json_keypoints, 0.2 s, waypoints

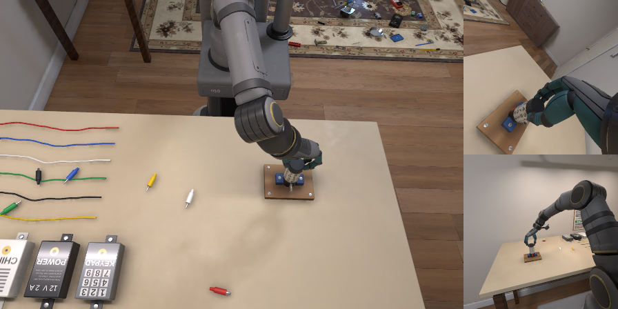R 490 161 106, 0 0 -100, -8 100 0, 26, tips 13 19 105, 21 57 105, 6 57 106. Base. Camera 786 17 677, -48 0 -88, -4 100 2
{"arm": {"points": [490.9, 161.6, 226.2, 492.1, 138.7, 106.2, 488.7, 184.1, 106.1], "thumb": [13.1, 19.1, 104.8], "index": [20.6, 57.2, 105.4], "middle": [5.9, 57.4, 105.5]}, "base": [0.0, 0.0, 0.000]}

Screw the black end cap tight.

{"arm": {"points": [489.2, 160.4, 226.8, 482.9, 146.7, 106.7, 496.4, 174.2, 106.8], "thumb": [14.9, 39.0, 99.6], "index": [19.1, 48.7, 103.3], "middle": [5.3, 46.5, 101.8]}, "base": [0.1, 0.1, 0.000]}
